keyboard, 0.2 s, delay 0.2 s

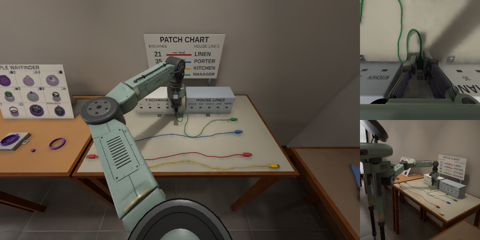R -21 481 576, 0 100 -1, -100 0 -1, 15. Base. Head 0 45. Camera 551, 0 70 71, 100 0 0

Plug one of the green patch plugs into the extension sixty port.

> w4 x15
